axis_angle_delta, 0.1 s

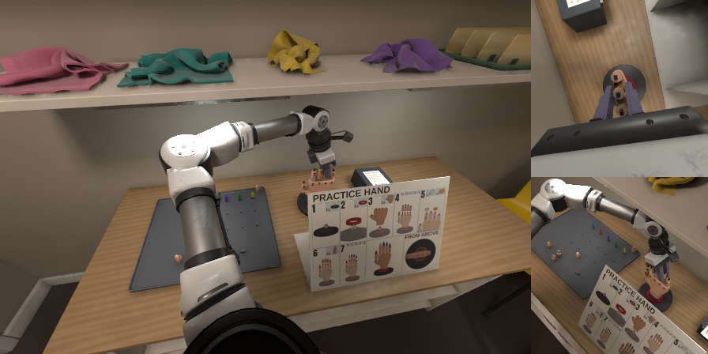R 736 -314 178, -2 -36 -93, -100 4 0, 21. Base. Camera 252 -13 629, 73 -12 -67, -16 -99 0

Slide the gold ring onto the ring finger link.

position: 0.0 0.0 -0.6; rotation: -0.90 -0.41 -0.17 0.1; gripper: 0.0
base: 0.0 0.0 0.0
